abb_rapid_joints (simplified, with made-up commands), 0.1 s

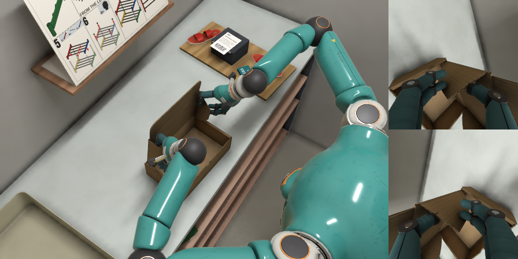R joints 112 69 -72 128 -115 78 63, 530 -114 188, 61 12 -78, -70 -40 -60, 26, tips 0 -22 145, 12 22 147, -12 20 146. L joints 105 69 -64 125 -115 79 53, 545 119 190, 60 -14 -79, 67 -45 59, 26, tips 0 23 146, 12 -21 147, -12 -20 147. Torso joints 407. Base. Camera 121 565 1195, 32 -47 -82, -83 -56 0
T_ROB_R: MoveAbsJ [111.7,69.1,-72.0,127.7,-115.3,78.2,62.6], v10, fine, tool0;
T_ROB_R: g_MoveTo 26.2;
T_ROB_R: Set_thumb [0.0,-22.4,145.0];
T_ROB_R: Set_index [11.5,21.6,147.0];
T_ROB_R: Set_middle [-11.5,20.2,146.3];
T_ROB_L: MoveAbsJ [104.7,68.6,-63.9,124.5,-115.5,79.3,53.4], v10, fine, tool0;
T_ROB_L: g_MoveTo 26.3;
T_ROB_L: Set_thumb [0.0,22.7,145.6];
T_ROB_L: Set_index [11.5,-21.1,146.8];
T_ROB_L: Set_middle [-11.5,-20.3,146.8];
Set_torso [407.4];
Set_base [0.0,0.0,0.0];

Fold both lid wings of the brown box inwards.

T_ROB_R: MoveAbsJ [110.8,68.2,-71.8,129.0,-118.8,79.6,69.8], v60, fine, tool0;
T_ROB_R: g_MoveTo 22.5;
T_ROB_R: Set_thumb [0.0,-19.6,143.9];
T_ROB_R: Set_index [11.5,21.7,147.0];
T_ROB_R: Set_middle [-11.5,19.0,146.2];
T_ROB_L: MoveAbsJ [103.7,67.8,-63.5,126.1,-119.0,80.3,60.5], v80, fine, tool0;
T_ROB_L: g_MoveTo 11.6;
T_ROB_L: Set_thumb [0.0,20.0,144.9];
T_ROB_L: Set_index [11.5,-21.0,146.9];
T_ROB_L: Set_middle [-11.5,-18.2,146.7];
Set_base [-0.1,0.1,0.0];
